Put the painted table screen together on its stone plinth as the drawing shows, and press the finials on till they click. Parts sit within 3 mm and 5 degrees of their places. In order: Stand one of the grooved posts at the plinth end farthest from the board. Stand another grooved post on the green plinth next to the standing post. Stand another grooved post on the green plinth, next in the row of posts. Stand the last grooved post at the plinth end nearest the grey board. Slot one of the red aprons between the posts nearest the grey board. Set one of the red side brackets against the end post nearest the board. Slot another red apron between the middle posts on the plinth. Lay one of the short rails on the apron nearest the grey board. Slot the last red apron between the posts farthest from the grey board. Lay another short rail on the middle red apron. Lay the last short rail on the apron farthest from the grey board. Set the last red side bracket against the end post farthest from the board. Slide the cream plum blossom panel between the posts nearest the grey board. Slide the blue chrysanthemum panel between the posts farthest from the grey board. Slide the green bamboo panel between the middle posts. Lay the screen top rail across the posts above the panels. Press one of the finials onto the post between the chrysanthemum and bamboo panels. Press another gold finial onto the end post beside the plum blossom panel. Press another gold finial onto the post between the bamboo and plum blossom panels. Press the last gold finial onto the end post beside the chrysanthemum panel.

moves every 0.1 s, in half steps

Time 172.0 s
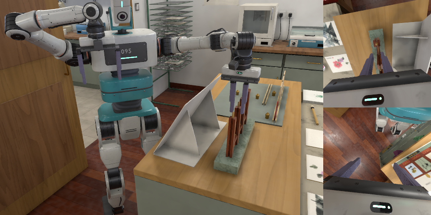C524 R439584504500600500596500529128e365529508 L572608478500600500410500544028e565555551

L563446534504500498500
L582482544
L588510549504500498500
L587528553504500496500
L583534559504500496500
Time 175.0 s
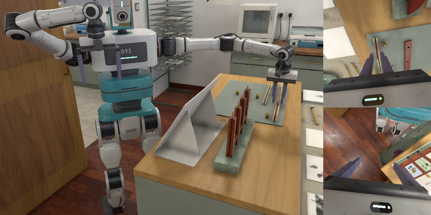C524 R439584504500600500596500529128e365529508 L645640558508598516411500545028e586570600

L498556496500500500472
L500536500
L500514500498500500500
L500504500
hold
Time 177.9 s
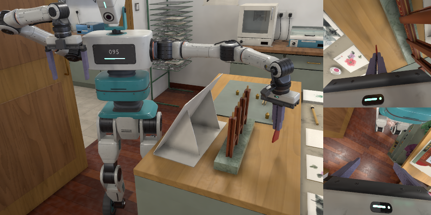C524 R405584514500600500600500490128e336529548 L615634485513598512434500575005e576568544

B500500462
R502500500 L502500502 B500500476
B500500490
L504502504
R502500498
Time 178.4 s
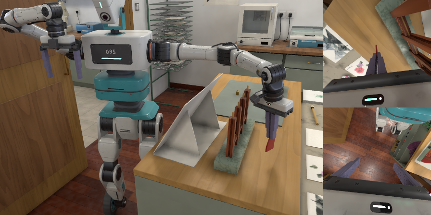C524 R397584519500600500598500480128e333529557 L604634469515598510442500582005e571568534

L500500500
hold
hold
hold
L482466496500494500500
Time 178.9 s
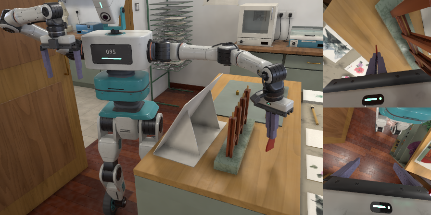C524 R397584518500600500598500480128e333529557 L604634469514598510442500582005e572568534

L463430490500486500500
L451412487500484500500
L445410488500482500500
L443408488500480500500
L441410488502480500500
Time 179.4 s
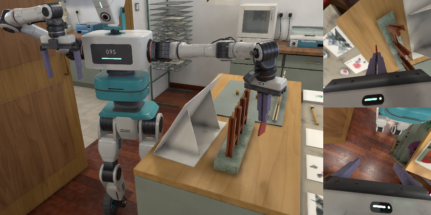C524 R397584518500600500598500480128e333529557 L592614467513599511432501573005e569562531

L437414488502480500500e471458469
L435418487502478500500e466440475
L431418487500478500500e463424484
L429422489500476500500e457420486
L425434490500474500500e455432485
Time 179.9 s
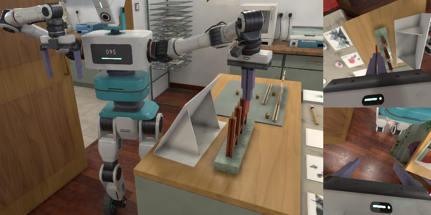C524 R397584518500600500598500480128e333529557 L574590463511598514418501558005e559545524

L427452491500474502500e459448486
L450490493500482502500e480476494
L480526496
L496532500
L500520500
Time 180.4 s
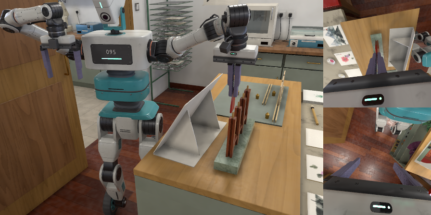C524 R397584518500600500598500480128e333529557 L561587461508598516410500544005e555539523

L500508500
L500504500
hold
hold
hold
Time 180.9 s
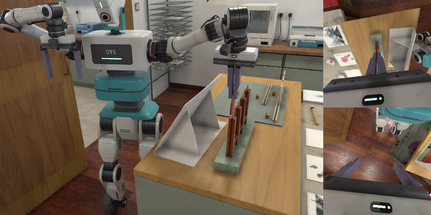C524 R397584518500600500598500480128e333529557 L561588461508598516410500544005e556540524

L498516496
L499532492
L501536494
L500532498
L500524500
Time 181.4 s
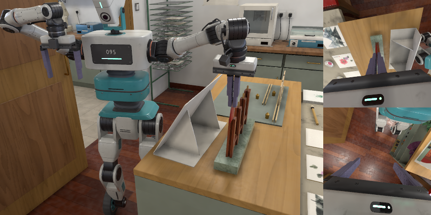C524 R397584518500600500598500480128e333529557 L561596460508598516410500544005e557543524

L500516500
L500512500
L500512500
hold
L500502500
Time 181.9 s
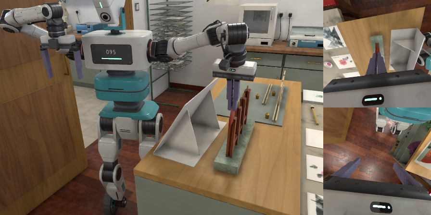C524 R397584518500600500598500480128e333529557 L561599460508598516410500544005e559544524

hold
hold
L500532500
L500564502
L502576502
L502576500500500500500
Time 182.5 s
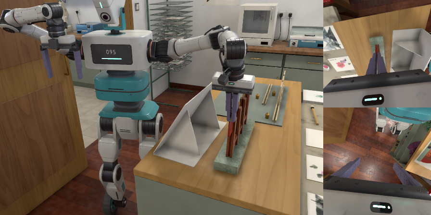C524 R397584518500600500598500480128e333529557 L561612461508598516410500544005e561549525

L500576502
L500576502
L502574500e510538497
L502574500e508538497
L502568502
